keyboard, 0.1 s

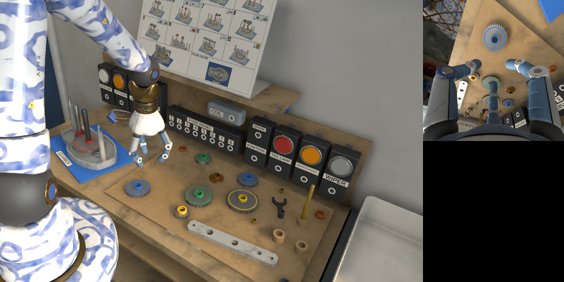R -140 545 739, 0 100 0, 54 0 84, 50, tips 0 -33 147, 28 16 146, -29 16 147. Base. Camera 685, 4 55 84, 100 -7 0

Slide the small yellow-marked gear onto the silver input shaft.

> d17 f6 s14 e3
